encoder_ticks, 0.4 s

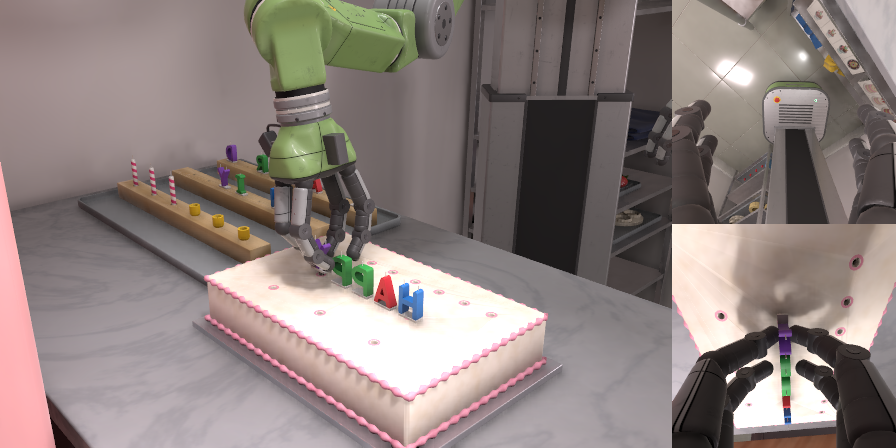R joints 28 36 10 55 146 127 -24, 590 -420 103, 9 16 -98, -69 72 6, 5, tips 18 -10 147, 18 11 147, -18 19 147, -18 -19 147. L joints -20 -44 86 71 120 148 -130, 378 87 159, 0 0 -100, 0 -100 0, 126, tips 18 74 147, 18 -74 147, -18 -74 147, -18 74 147. Torso joints 814. Base. Camera 1308 -376 414, -93 -5 -36, -4 100 -1
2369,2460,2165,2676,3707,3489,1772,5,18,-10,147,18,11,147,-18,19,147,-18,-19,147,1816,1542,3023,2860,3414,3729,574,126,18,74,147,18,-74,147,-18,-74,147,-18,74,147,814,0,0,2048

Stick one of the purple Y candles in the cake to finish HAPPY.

2368,2461,2157,2673,3717,3472,1781,0,18,-3,144,18,0,144,-18,19,147,-18,-19,147,1816,1542,3023,2860,3414,3729,574,126,18,74,147,18,-74,147,-18,-74,147,-18,74,147,814,0,0,2048
